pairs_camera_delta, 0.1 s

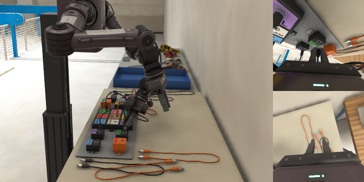R 113 59 1194, 34 92 21, -23 29 -93, 25. L -47 151 1471, -49 86 -16, 66 25 -71, 13. Base. Camera 670, 2 -95 -31

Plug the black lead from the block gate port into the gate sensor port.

R: position x=+0 y=+0 z=+0 | L: position x=-2 y=+6 z=+2 rotation rx=+0.6 ry=-0.3 rz=+1.0 grip=-13 | base forward=+0 left=+0 turn_left=+0.0
